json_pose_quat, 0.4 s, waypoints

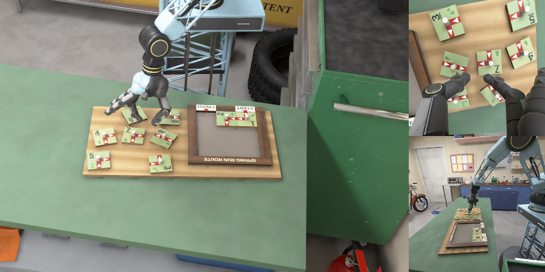R 640 -246 79, 20 -10 -98, -31 -95 3, 28, tips 0 -27 176, 30 125 157, 0 25 178, -30 124 157. Base. Camera 1871 -282 1320, -67 13 -73, 11 99 7
{"arm": {"position": [0.640, -0.246, 0.079], "rotation": [0.032, 0.982, -0.153, 0.106], "gripper": 0.028, "thumb": [0.000, -0.027, 0.176], "index": [0.030, 0.125, 0.157], "middle": [0.000, 0.025, 0.178], "ring": [-0.030, 0.124, 0.157]}, "base": [0.000, 0.000, 0.000]}

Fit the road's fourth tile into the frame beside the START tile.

{"arm": {"position": [0.658, -0.359, 0.080], "rotation": [0.004, 0.992, 0.075, 0.105], "gripper": 0.029, "thumb": [0.000, -0.028, 0.176], "ring": [-0.030, 0.124, 0.158]}}
